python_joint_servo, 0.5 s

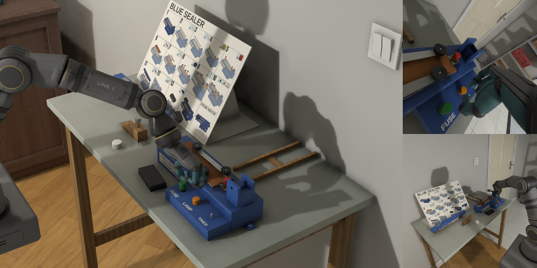R joints 22 25 -7 90 -34 43 67, 491 -300 73, 0 0 -100, 28 -96 0, 11, tips 14 24 90, 15 58 92, 5 37 60. Torso joints 417. Base. Camera -154 -1374 1018, 45 71 -54, 84 -54 0
arm.servo_j([0.376, 0.444, -0.130, 1.564, -0.598, 0.754, 1.175])
arm.gripper.move(0.011)
arm.move_thumb(0.014, 0.024, 0.090)
arm.move_index(0.015, 0.058, 0.092)
arm.move_middle(0.005, 0.037, 0.060)
torso.move(0.417)
base.move(0.000, 0.000, 0.000)

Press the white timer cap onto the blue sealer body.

arm.servo_j([0.100, 0.219, -0.094, 1.836, -0.719, 0.895, 1.494])
arm.gripper.move(0.026)
arm.move_thumb(0.013, 0.012, 0.091)
arm.move_index(0.013, 0.065, 0.091)
arm.move_middle(0.005, 0.037, 0.061)
